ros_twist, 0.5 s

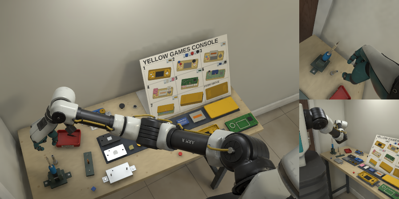R 567 -501 950, 0 1 -100, 95 30 0, 17, tips 15 24 125, 15 69 126, 7 44 74, -10 40 66, -21 39 59. Base. Camera 361 111 1993, -16 -57 -80, -97 22 4

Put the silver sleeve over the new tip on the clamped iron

twist: {linear: {x: 0.000, y: 0.000, z: -0.094}, angular: {x: 0.00, y: 0.00, z: -0.23}}
gripper: {position: 0.017}
thumb: {thumb_x: 0.000, thumb_y: 0.000, thumb_z: 0.000}
index: {index_x: 0.000, index_y: 0.000, index_z: 0.000}
middle: {middle_x: 0.000, middle_y: 0.000, middle_z: 0.000}
ring: {ring_x: 0.000, ring_y: 0.000, ring_z: 0.000}
little: {little_x: 0.000, little_y: 0.000, little_z: 0.000}
cmd_vel: {linear: {x: 0.000, y: 0.000}, angular: {z: 0.000}}
